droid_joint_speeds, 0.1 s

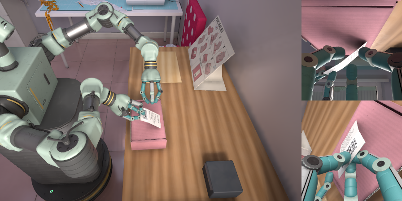R joints 106 31 -100 131 -163 107 68, 528 -97 927, 75 2 -67, -66 -2 -75, 0, tips 0 -9 144, 5 0 146, -4 0 147. L joints 115 20 -128 79 -31 51 39, 580 -12 917, 2 -67 -74, 86 39 -34, 24, tips 0 20 146, 17 -10 146, -17 -10 147. Torso joints 221. Base. Camera 542 -604 1586, 4 66 -75, 100 -4 1

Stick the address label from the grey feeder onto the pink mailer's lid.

[0.12, -0.07, -0.38, 0.14, -0.06, -0.18, 0.42, 0.67, 0.000, 0.000, 0.000, 0.000, 0.000, 0.000, 0.000, 0.000, 0.000, 0.00, 0.00, 0.00, 0.00, 0.00, 0.01, 0.00, 0.83, 0.000, 0.000, 0.000, 0.000, 0.000, 0.000, 0.000, 0.000, 0.000, -0.003, 0.000, 0.000, 0.00]
